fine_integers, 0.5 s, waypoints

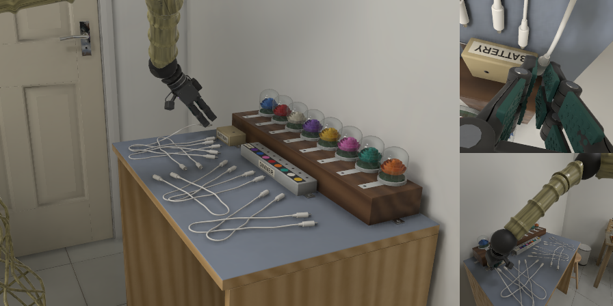R 778 259 70, 60 10 -79, -15 99 1, 11. Base. Camera 460 -1413 591, 22 91 -35, 97 -23 1
77763,25890,7045,-1820,24833,742,1066,0,0,0

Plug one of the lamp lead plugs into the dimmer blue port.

79639,19966,9340,7069,26424,-1387,0,4,0,2
